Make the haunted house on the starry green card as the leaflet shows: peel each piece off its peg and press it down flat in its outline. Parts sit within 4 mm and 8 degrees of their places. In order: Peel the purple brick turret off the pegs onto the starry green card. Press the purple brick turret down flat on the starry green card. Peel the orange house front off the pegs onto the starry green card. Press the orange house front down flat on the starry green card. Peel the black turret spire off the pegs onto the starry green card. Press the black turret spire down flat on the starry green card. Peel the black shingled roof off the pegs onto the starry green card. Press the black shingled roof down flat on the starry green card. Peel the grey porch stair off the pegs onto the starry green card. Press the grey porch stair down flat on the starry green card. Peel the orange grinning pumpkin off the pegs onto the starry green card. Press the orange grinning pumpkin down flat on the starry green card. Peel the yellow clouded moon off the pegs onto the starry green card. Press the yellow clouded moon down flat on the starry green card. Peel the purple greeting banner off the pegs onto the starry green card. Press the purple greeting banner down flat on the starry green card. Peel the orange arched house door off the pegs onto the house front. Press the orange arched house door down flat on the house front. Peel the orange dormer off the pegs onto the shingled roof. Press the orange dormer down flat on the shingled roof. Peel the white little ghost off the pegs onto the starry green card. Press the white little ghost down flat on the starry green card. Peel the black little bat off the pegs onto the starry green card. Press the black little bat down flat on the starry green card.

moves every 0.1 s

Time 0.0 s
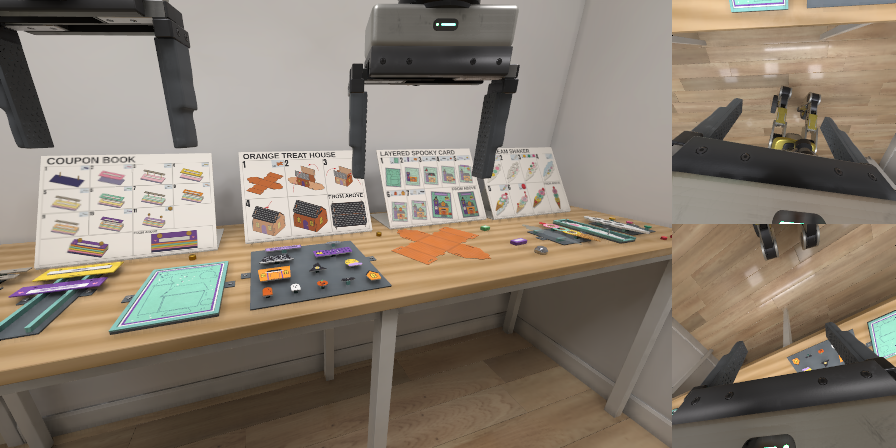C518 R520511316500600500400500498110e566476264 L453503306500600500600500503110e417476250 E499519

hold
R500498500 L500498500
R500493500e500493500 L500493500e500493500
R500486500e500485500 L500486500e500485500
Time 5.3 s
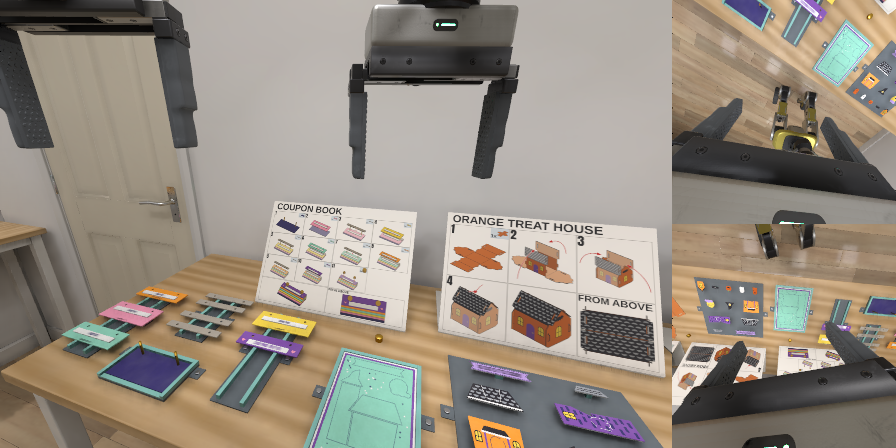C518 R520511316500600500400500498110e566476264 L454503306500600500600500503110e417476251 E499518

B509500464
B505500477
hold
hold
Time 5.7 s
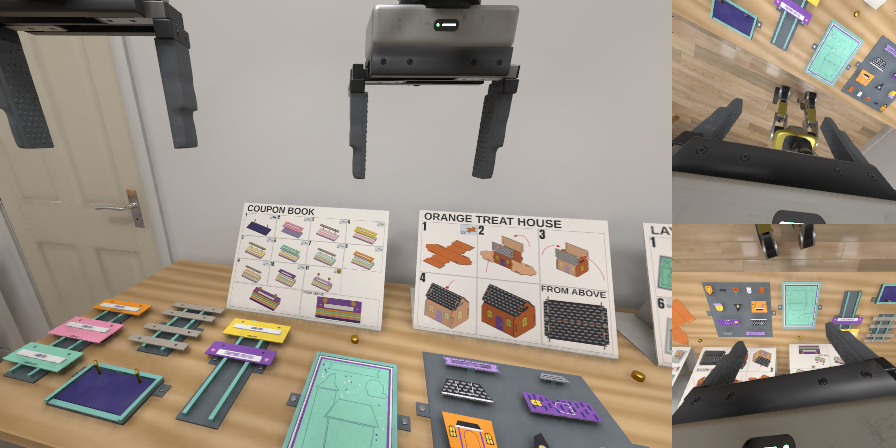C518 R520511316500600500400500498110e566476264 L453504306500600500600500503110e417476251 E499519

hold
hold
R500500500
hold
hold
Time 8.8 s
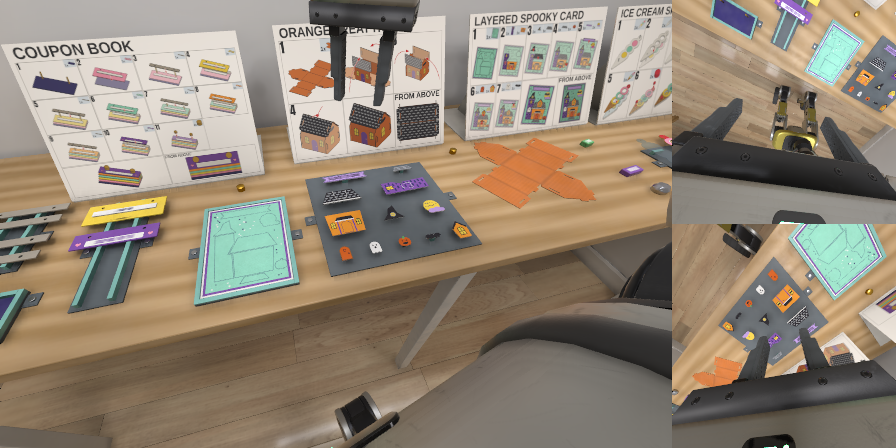C548 R508543342500600500405500532043e574488314 L423492281500600500589500546110e415465215 E473548

R528540522500520500500e523531509
R528540521500520500500e522533508
R528540521500519500500e520531505
R528540522500519500500e518530503
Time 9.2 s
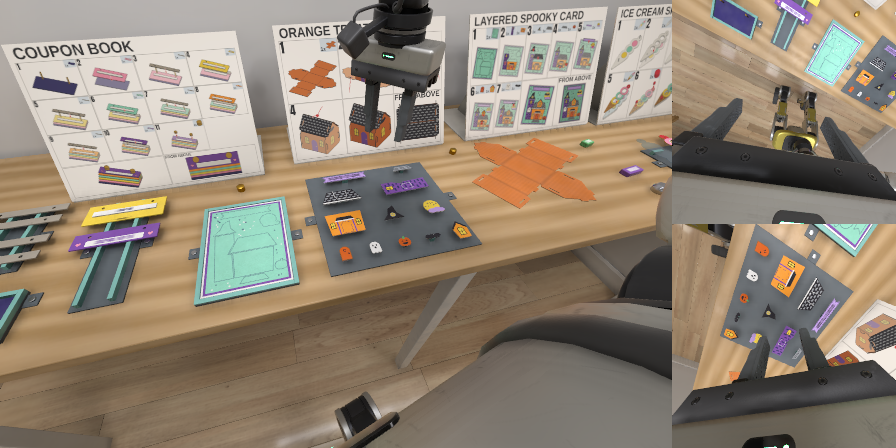C548 R520560351500600500419500559043e583502317 L423492281500600500588500547110e415465215 E473548

R528539522500519499500e516527501
R528539522500519499500e513525501
R528540521501519500500e512524500
R528539521501519500500
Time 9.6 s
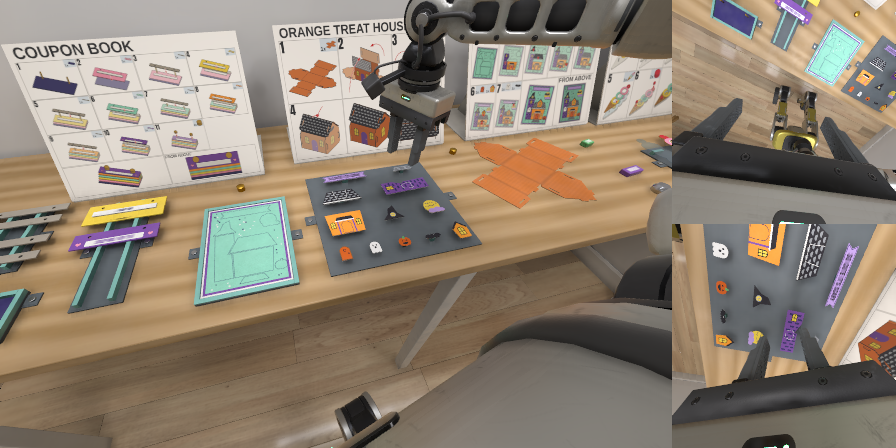C548 R533578361500600500439500579043e589513318 L423492281500600500589500546110e415465215 E473548

R526536519500519500500
R522531517500519500500
R516523513501519500500e504514500
R511515508501518500500
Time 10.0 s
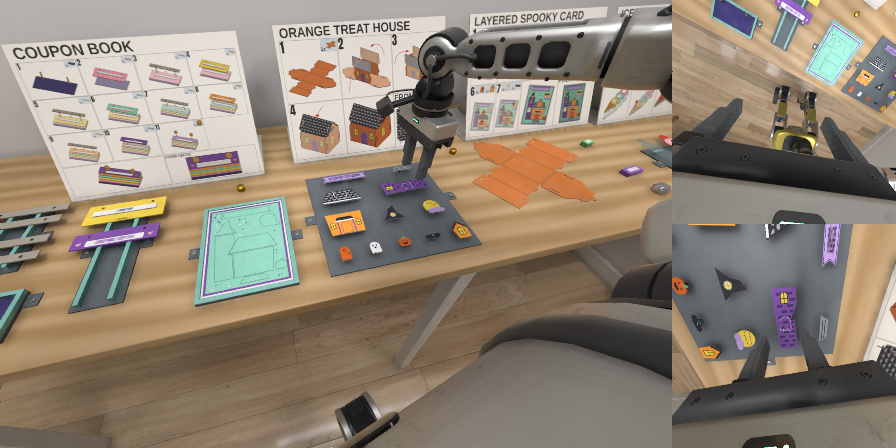C548 R541590367500600500464500593043e591520318 L423492281500600500589500547110e415465214 E473548

R506508504500512500500
hold
hold
hold
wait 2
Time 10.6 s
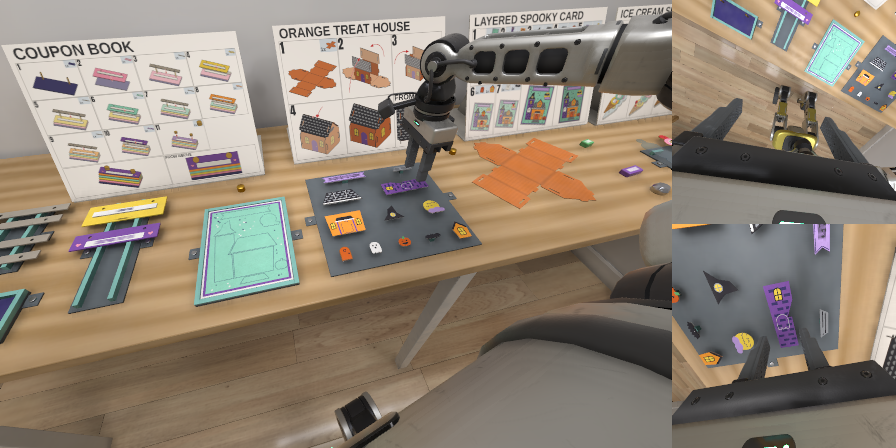C548 R542591368500600500471500596043e591521318 L423492281500600500589500547110e415465214 E473548

hold
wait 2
R499514500
R499526500500499500500
R500524500
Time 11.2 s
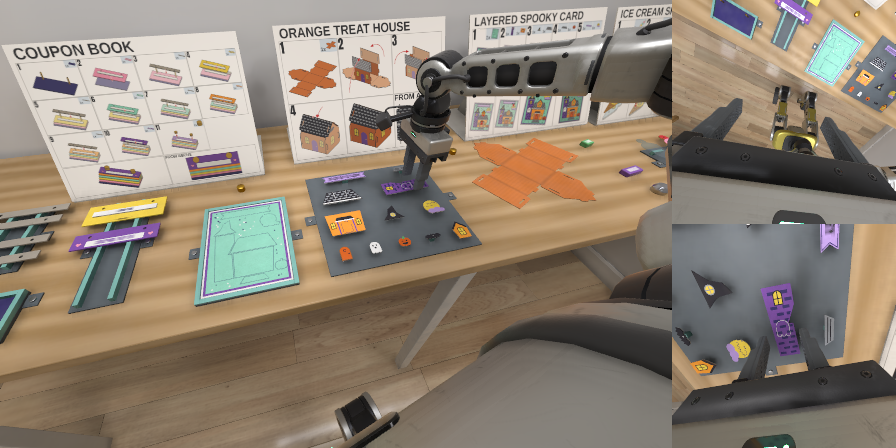C548 R542598368500600499470501595043e591523318 L423492281500600500589500547110e415465214 E473548

R500513500
R500505500
hold
hold
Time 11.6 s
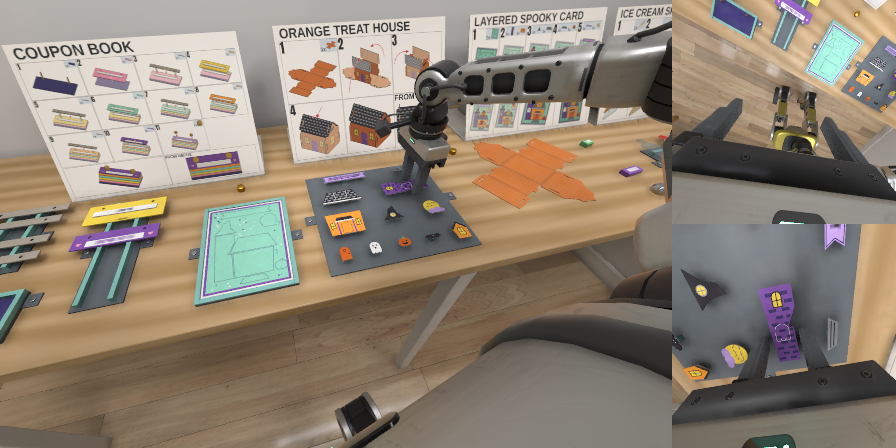C548 R542600368500600500470500595043e590524319 L423492281500600500589500547110e415465214 E473548

R500500500500500500460
R500500500500500500460
R500500499500500500469
hold
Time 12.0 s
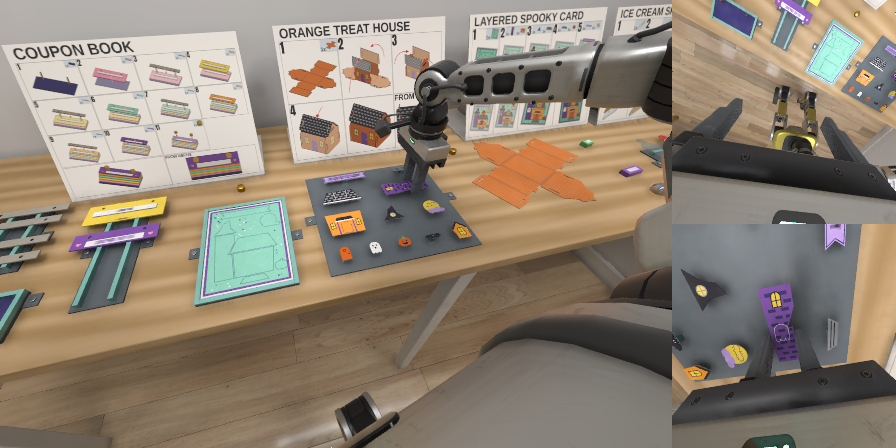C548 R542600368500600500470500595031e590524319 L423492281500600500589500547110e415465215 E473548

hold
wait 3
R500496500
R498493500500502500500
R492491496500508500500
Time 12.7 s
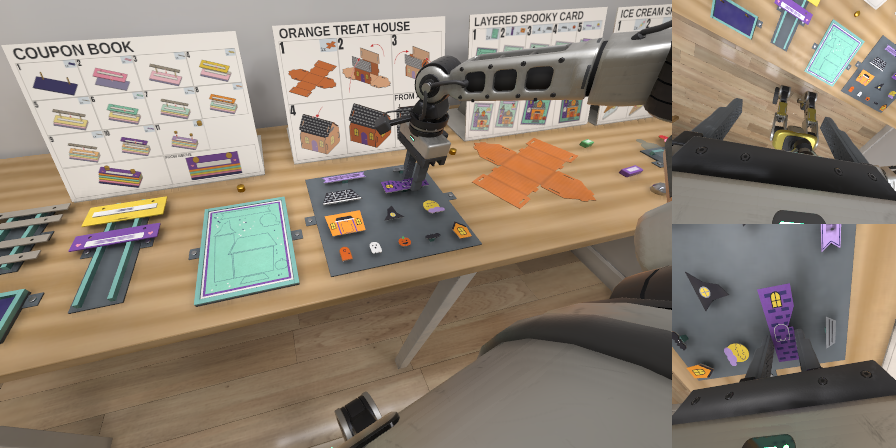C548 R541599368500600500471500596031e590523319 L423492281500600500589500547110e415465214 E473548

R483492491500515500500
R472493484500518500500
R463493480500519500500
R458494477500519500500e481490510
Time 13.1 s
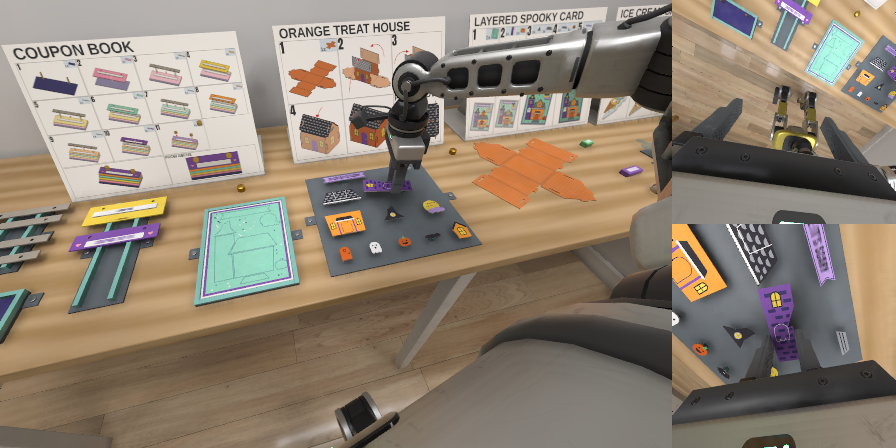C548 R528595360500600500499500600031e587521321 L423492281500600500589500547110e415465215 E473548

R455495476500519500500e475488512
R455496475499519500500
R455497475499519501500
R455499475500519501500
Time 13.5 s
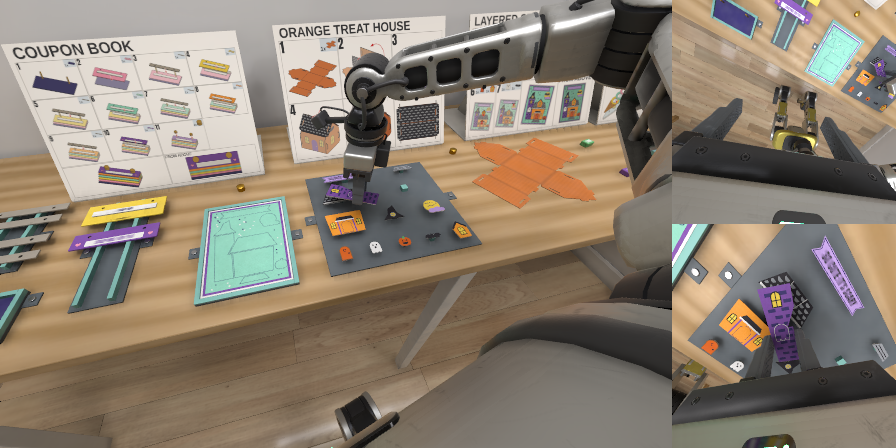C548 R511593351500600500524500597031e575517326 L423492281500600500589500547110e415465215 E473548

R454500474500519500500
R454500475500519500500e461492509
R455500475500519500500
R455500476500519500500
